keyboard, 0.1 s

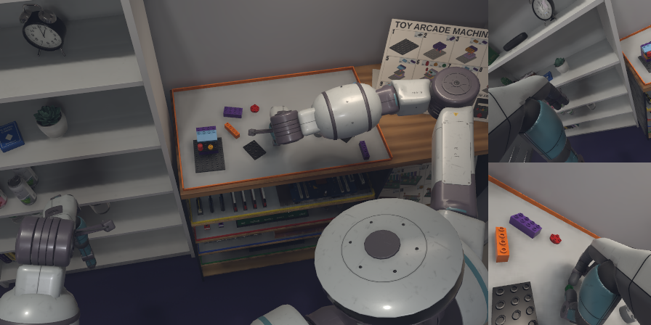R 108 1175 887, 1 100 7, 7 -7 99, 1, tips 25 42 133, 27 72 135, 9 55 81. L -370 908 406, 0 100 0, 47 0 -88, 119, tips 21 14 152, 30 -130 154, 6 -130 154. Camera 1183, 0 83 55, 100 0 0

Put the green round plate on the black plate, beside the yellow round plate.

R> r4 x1
